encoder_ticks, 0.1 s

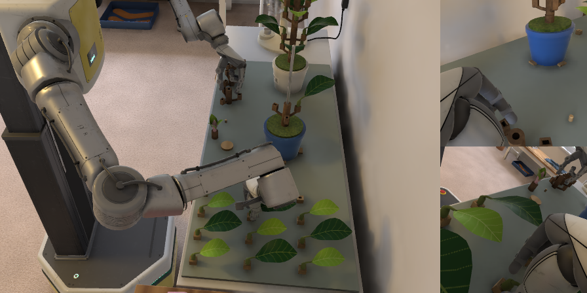R joints 40 61 -45 89 109 -78 -79, 564 -341 47, -5 1 -100, -24 97 2, 14, tips 15 30 134, 16 72 135, 7 47 80, -11 43 71. L joints 35 70 -70 127 33 -30 73, 504 177 73, -16 -44 -89, -94 34 0, 23, tips 14 -24 134, 16 -78 136, 7 -47 80, -11 -43 71. Torso joints 761. Base. Camera 509 -1104 998, -2 73 -68, 100 2 -1
2503,2738,1537,3062,3283,1156,1155,14,15,30,134,16,72,135,7,47,80,-11,43,71,2441,2849,1253,3490,2423,1712,2874,23,14,-24,134,16,-78,136,7,-47,80,-11,-43,71,761,0,0,2048

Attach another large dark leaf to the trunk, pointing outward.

2504,2737,1536,3061,3282,1156,1156,14,15,29,134,16,71,135,7,48,79,-11,44,71,2442,2849,1253,3490,2423,1712,2874,23,13,-23,134,16,-77,136,7,-47,80,-11,-44,71,761,0,0,2048
